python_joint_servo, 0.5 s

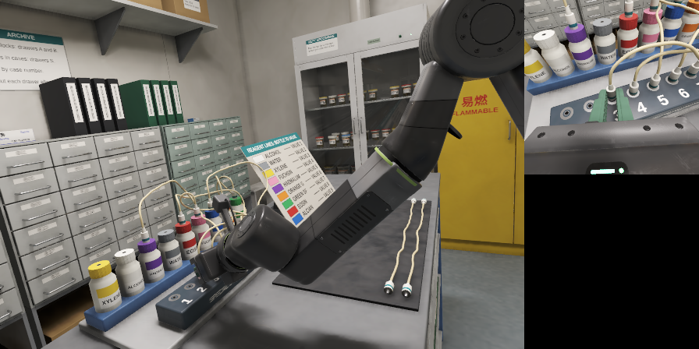R joints -15 44 88 -108 28 127, 762 108 72, 84 -23 -49, -26 -96 0, 13. Torso joints 339. Base. Camera 331 519 356, 53 -82 -19, -85 -52 -13
arm.servo_j([-0.262, 0.766, 1.541, -1.893, 0.481, 2.211])
arm.gripper.move(0.013)
torso.move(0.339)
base.move(0.000, 0.000, 0.000)

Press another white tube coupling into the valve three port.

arm.servo_j([-0.255, 0.788, 1.545, -1.933, 0.479, 2.253])
arm.gripper.move(0.000)
